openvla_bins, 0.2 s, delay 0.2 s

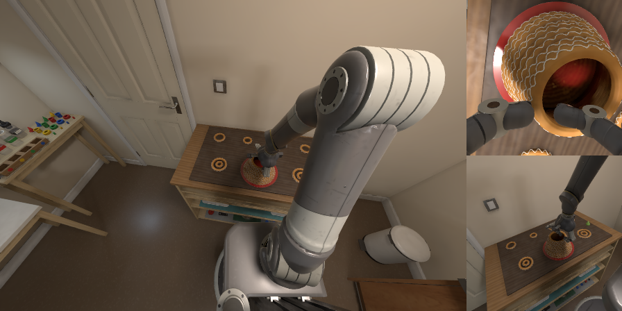R 166 56 856, 0 43 90, -1 -90 43, 18, tips 0 -22 158, 30 123 158, 0 20 160, -30 125 157. Base. Camera 872, 0 -61 -79

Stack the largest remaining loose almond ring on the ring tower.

158 131 126 126 128 128 31 128 128 128 128 128 128 128 128 128 128 127 128 128 128 128
